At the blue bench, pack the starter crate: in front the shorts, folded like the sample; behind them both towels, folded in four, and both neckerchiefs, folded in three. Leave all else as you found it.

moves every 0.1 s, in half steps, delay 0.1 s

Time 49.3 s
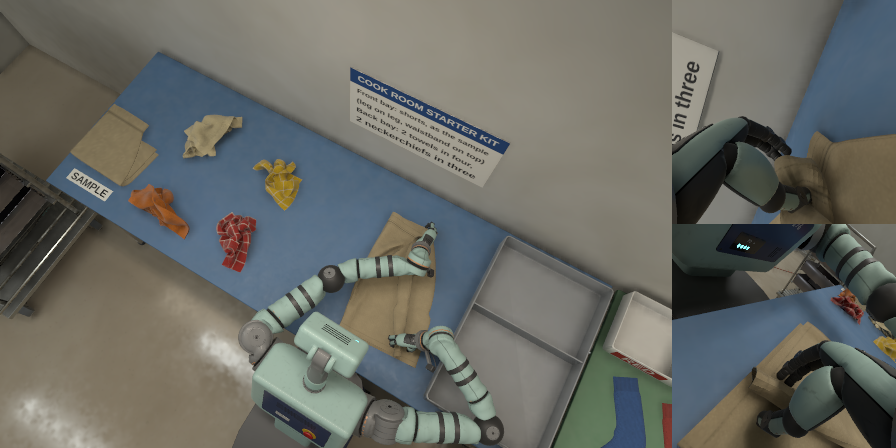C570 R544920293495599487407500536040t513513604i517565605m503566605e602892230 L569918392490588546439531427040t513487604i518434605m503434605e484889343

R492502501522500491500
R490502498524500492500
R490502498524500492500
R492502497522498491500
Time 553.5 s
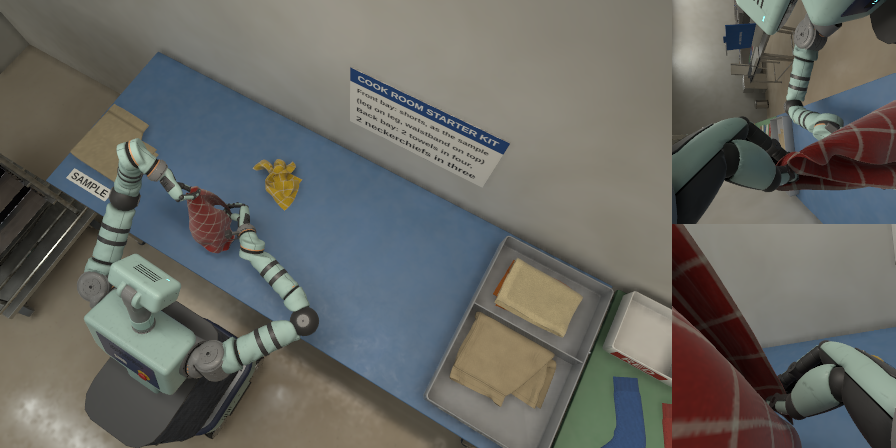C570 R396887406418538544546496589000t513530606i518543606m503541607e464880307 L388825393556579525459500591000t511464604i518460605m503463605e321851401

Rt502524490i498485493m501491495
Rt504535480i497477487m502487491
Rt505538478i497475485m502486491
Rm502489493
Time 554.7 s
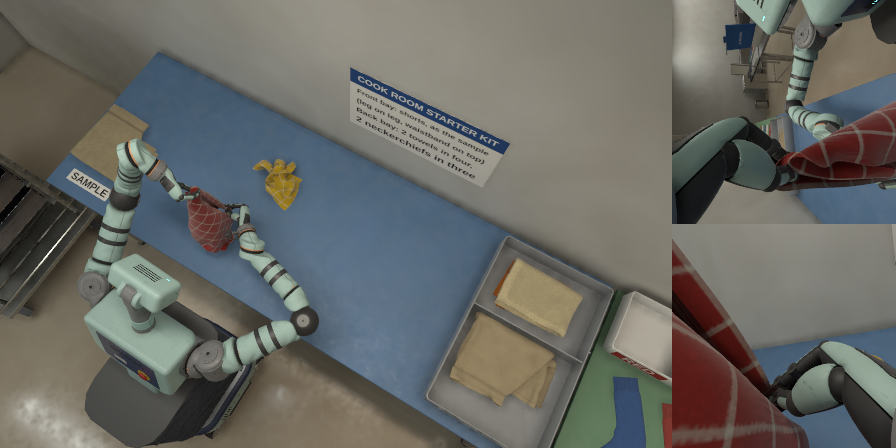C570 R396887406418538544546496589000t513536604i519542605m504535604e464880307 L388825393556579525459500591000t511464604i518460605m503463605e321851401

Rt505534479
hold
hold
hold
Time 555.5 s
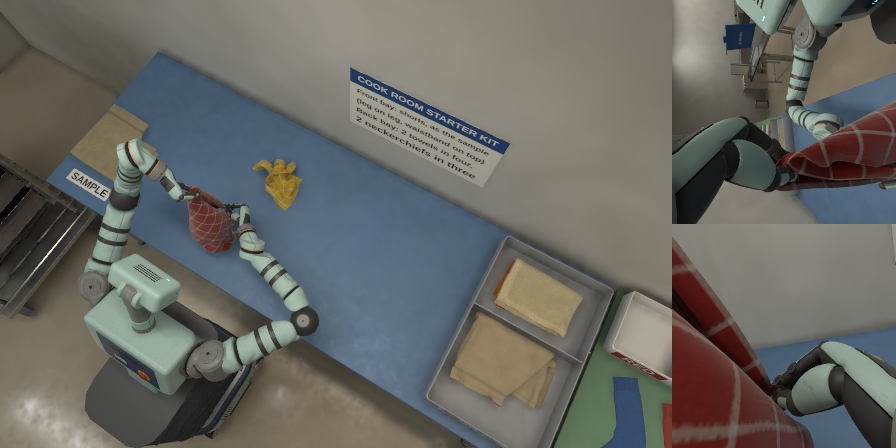C570 R396887406418538544546496589000t513536604i519542606m504535604e464880307 L388825393556579525459500591000t511464604i518460605m503463605e321851401

hold
hold
hold
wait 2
R508496499499498496500 L499500494
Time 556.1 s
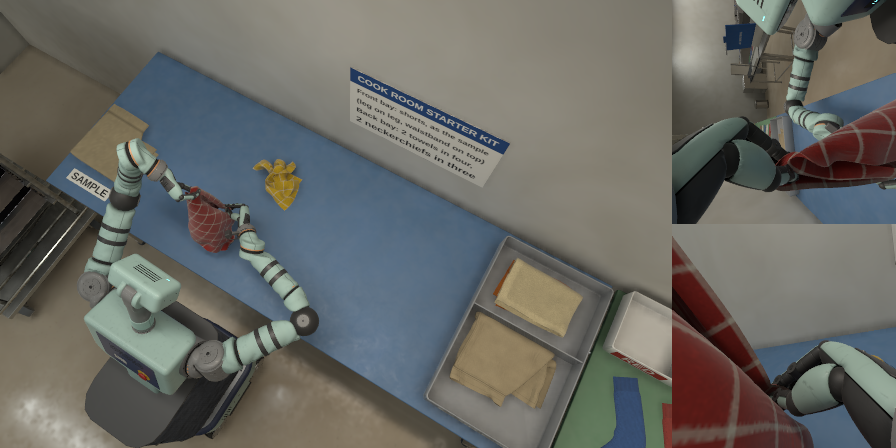C570 R396887406418538544546496589000t513536604i519542606m504535604e464880307 L388825393556579525459500591000t511464604i518460605m503463605e321851401

R520494499498494490500e499464492 L500502490
R535490499499490484500e499444484 L502504486
R543486499499488480500 L503508482500500502500
R549482500499488478500t505533480 L503510480
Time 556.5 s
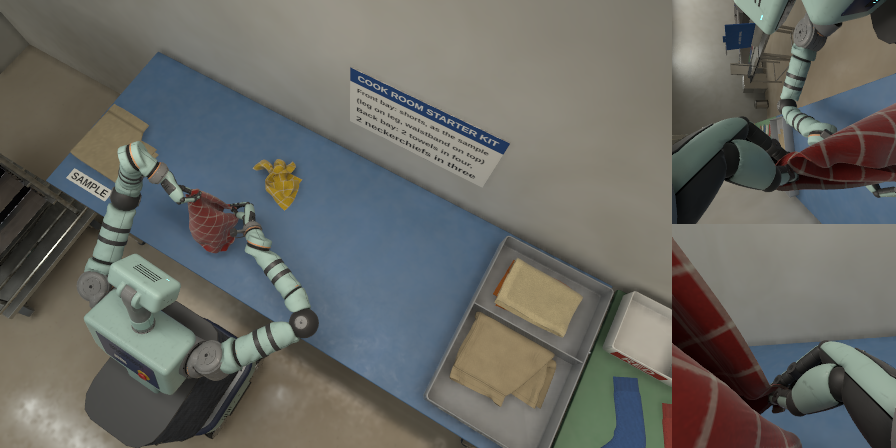C570 R402886407420545539540493591000t513536604i519542606m504535604e465873305 L388826391556579525459500591000t511464604i518460605m503463605e321852401

R549482500500488476500 L505508481500498502500
R545482497498488475500 L505508483
R543482497497486477500 L505508483
R543480497499486478500 L503508480498500500500
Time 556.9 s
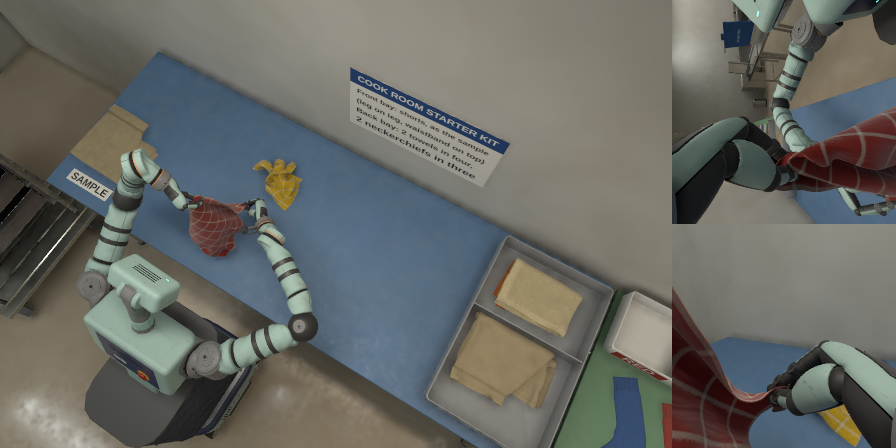C570 R415883406427561530529487595000t513537604i519543606m504535603e465868301 L390829387555580526458500591000t511464604i518460605m503463605e322854402

R541480496499486478500 L503508480498498500500
R541478494498486475500 L503508480
R541476494498486475500 L503508480500500502500
R537474494499488478500 L503508482
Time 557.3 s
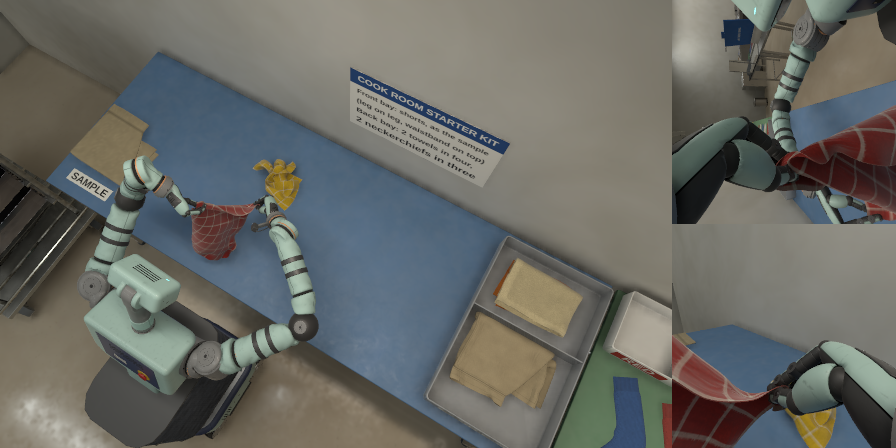C570 R424879406434572523517484597000t513537604i519543606m504535603e465868302 L391831384554580526457500590000t511464604i518460605m503463605e323855402

R537474494499488478500 L503508482500498502500
R536472491499486478500 L503508482
R534468491497486477500 L503508482
R534468491498488475500 L503508480498498500500
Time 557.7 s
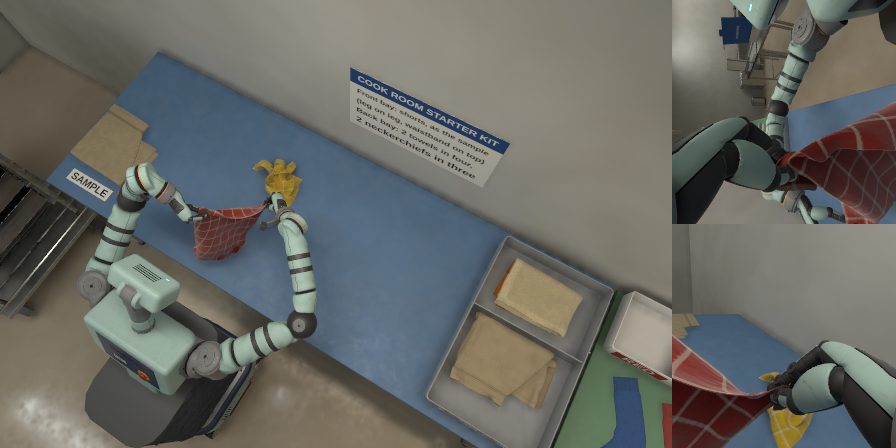C570 R433874404445582517504483598000t513538604i519543606m504535603e464867304 L392834380553580527456500590000t511464604i518460605m503463605e324856402

R532466491500488476500 L503508480e514518500
R528464488499488478500e485474516 L503508482
R526464488497488477500e483472518 L505508483500500502500
R525460486498488475500 L503506480500498502500
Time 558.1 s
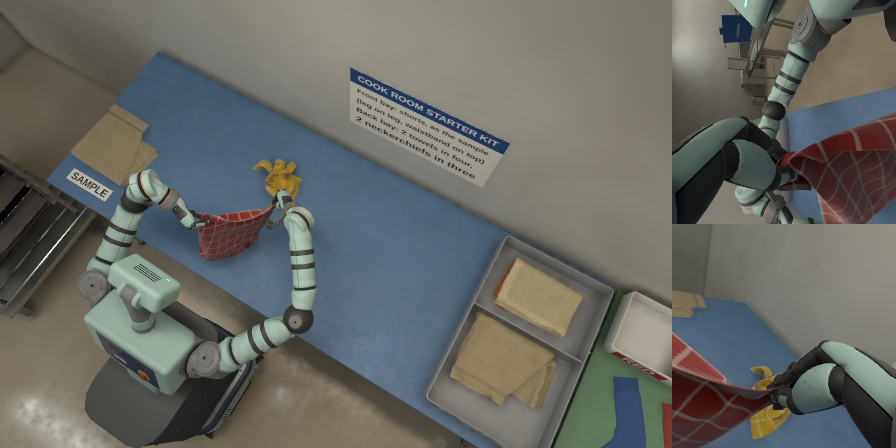C570 R442866402461591511490484598000t513538603i519543606m504535604e460860307 L394836376553581527455500589000t511464604i519460605m503463605e326858402

R525466486498488475500 L503510482
R522460487500488476500 L503506482
R521460485499486478500 L503508480500498500500
R519458481499486478500 L503508480
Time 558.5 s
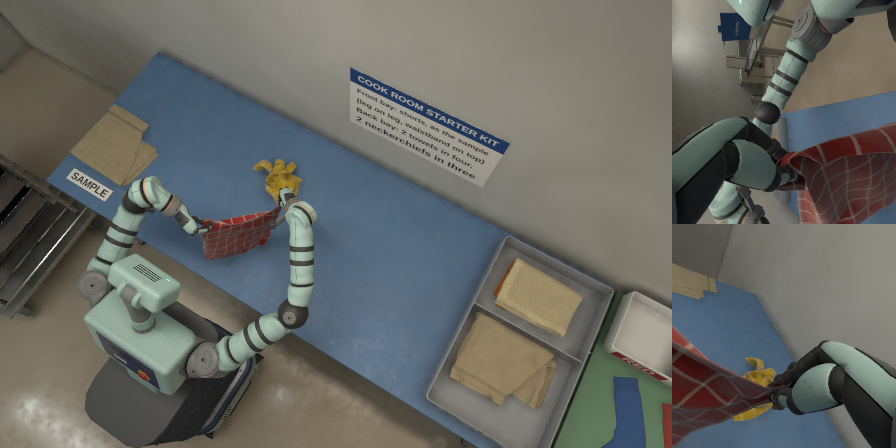C570 R448859399476597507478488597000t513539603i519543606m504536604e457855310 L395839372552581527453500588000t511464604i519460605m503463605e328860402

R515460480498488475500 L503508480
R513460480498488475500 L503508482500500502500
R511460480498488475500 L503508482498498502500
R511458480500488476500 L503508482
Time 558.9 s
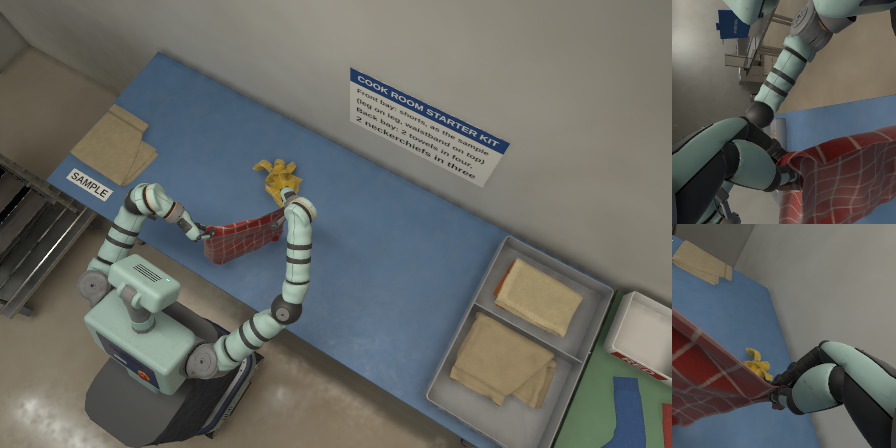C570 R453851394493600504467494594000t513539603i519543606m504536604e453849312 L397841368551582527452500588000t511464604i519460605m503463605e329861401

R509458479499488478500 L503508482
R505466483499490482500 L501506484
R502476486498492486500 L500502488500498502500
R499486492 L499500494
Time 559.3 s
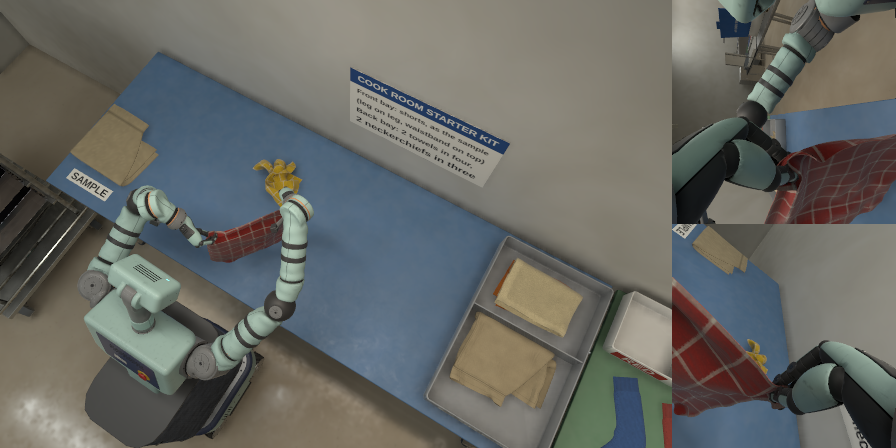C570 R455844391507600504459499591000t513539603i520543606m504536604e449844313 L398843365550582528452500588000t511464604i519460605m503463605e330861401

L496498497500500500500
hold
hold
hold
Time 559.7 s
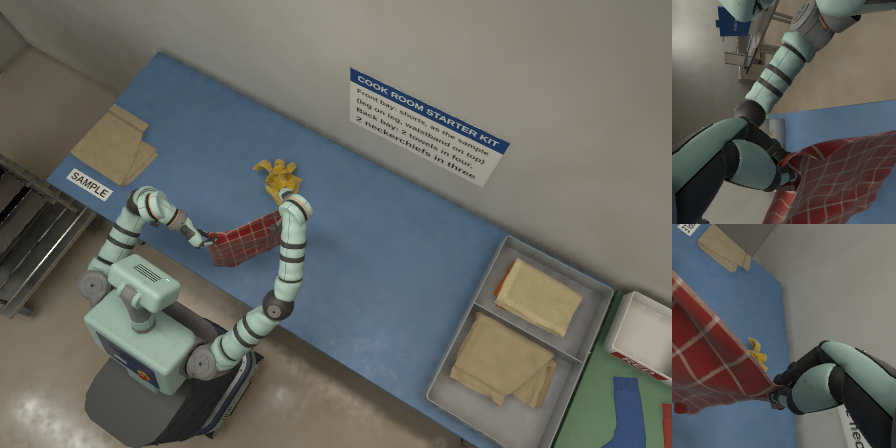C570 R455843391507600503459500591000t513539603i520543606m504536604e448844313 L398844365550582528452500588000t511464604i519460605m503463605e330861401

hold
hold
hold
hold
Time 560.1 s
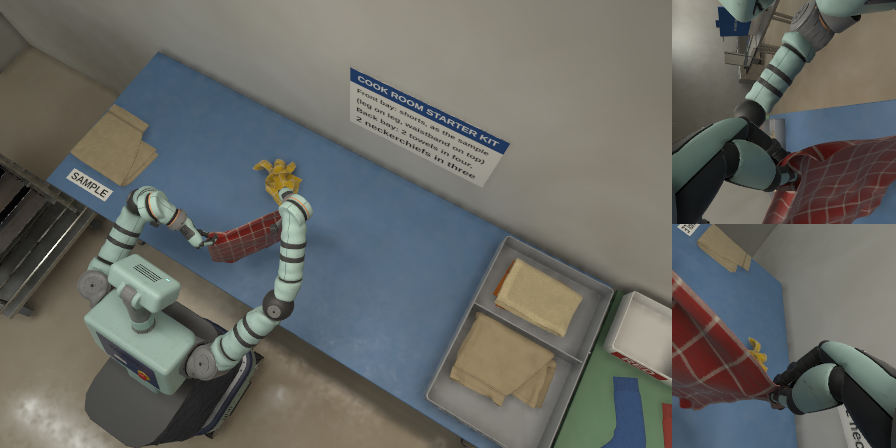C570 R455843391507600503459500591000t513539603i520543606m504536604e448844313 L398844365550582528452500588000t511464604i519460605m503463605e330861401

hold
hold
hold
hold
